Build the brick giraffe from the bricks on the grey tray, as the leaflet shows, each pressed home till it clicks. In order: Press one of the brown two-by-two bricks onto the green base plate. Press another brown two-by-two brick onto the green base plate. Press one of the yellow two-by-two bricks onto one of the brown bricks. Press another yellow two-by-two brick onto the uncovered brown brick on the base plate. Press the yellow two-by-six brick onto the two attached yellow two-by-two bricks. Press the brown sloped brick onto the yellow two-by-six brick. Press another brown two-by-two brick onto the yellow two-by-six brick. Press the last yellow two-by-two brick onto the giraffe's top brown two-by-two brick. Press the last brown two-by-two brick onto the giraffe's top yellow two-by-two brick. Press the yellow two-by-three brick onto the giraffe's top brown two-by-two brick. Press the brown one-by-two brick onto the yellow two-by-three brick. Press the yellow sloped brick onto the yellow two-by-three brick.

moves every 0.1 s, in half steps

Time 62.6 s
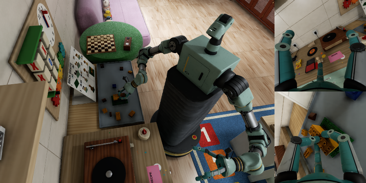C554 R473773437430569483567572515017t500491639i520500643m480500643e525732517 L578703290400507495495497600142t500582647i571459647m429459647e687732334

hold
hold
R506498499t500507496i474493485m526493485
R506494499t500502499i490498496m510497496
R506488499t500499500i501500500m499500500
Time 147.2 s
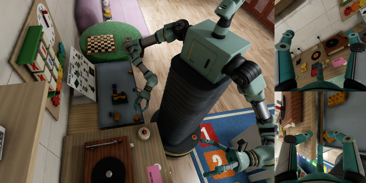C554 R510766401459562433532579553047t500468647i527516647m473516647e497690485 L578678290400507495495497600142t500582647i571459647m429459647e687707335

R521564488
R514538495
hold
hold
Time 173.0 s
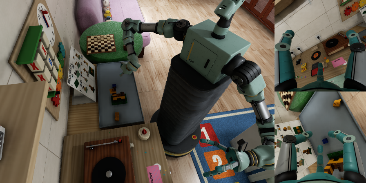C554 R480745479466578552540562432050t500467647i528516647m472516646e495665510 L578678291400507495495497600142t500582647i571459647m429459647e687707335

R519520548504552501500
R518522547503552500500
R518524547503550500500
R517526549503550500500
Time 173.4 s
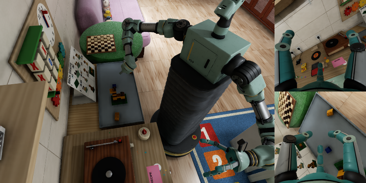C554 R482748486480578560522563426050t500467647i528516647m472516646e496665511 L578678291400507495495497600142t500582647i571459647m429459647e687707335

R518526550503552500500
R517528552503552500500
R515532551503552500500
R517536552503550500500
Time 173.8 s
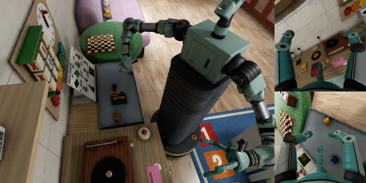C554 R485753495501576564499564424050t500467647i528516647m472516646e497666513 L578678291400507495495497600142t500582647i571459647m429459647e687707335

R517540552503550500500
R519546553501550498500
R517554554500550500500
R519564553500548500500
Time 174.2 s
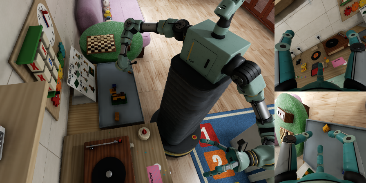C554 R488761503519576563479565427050t500467647i528516647m472516646e499668515 L578678291400507495495497600142t500582647i571459647m429459647e687707335

R517570549502542501500
R514564539500528500500
R510554527500516500500
R508534516
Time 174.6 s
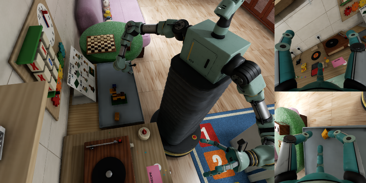C554 R490770510530575559466566433050t500467647i528516647m472516646e501673515 L578678291400507495495497600142t500582647i571459647m429459647e687707335

hold
hold
hold
hold
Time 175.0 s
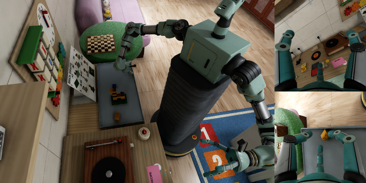C554 R490773511531575558465566433050t500467647i528516647m472516646e501675515 L578678291400507495495497600142t500582647i571459647m429459647e687707335

R506510502t500501500i499499500
R508522506t500505499i495497498m504498499
R510534510502500501500t500501500i499499500m501499500
R509538514
